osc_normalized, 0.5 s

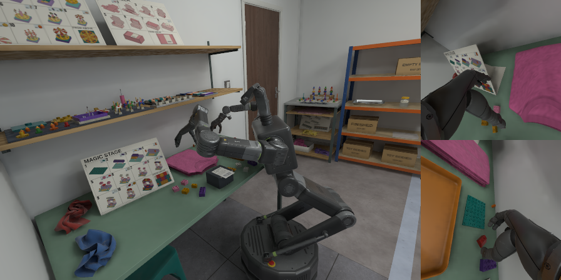R 408 -573 98, 9 -20 -97, 91 42 0, 53, tips 15 13 124, 24 81 125, 6 81 125, -10 40 66, -22 39 59. L 546 -21 219, 0 0 -100, -100 0 0, 96, tips 15 12 123, 21 -106 124, 4 -106 125, -13 -107 122, -28 -104 102. Base. Camera 277 1117 648, 10 -93 -34, -99 -8 -9

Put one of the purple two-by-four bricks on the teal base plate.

[0.053, -0.411, -0.096, 0.003, 0.002, 0.375, -0.11, 0.000, 0.000, 0.000, 0.000, 0.000, 0.000, 0.000, 0.000, 0.000, 0.000, 0.000, 0.000, 0.000, 0.000, 0.000, 0.000, 0.000, 0.000, 0.000, 0.000, 0.000, -1.00, 0.000, 0.000, 0.000, 0.000, 0.000, 0.000, 0.000, 0.000, 0.000, 0.000, 0.000, 0.000, 0.000, 0.000, 0.000, 0.000, 0.000, 0.000]
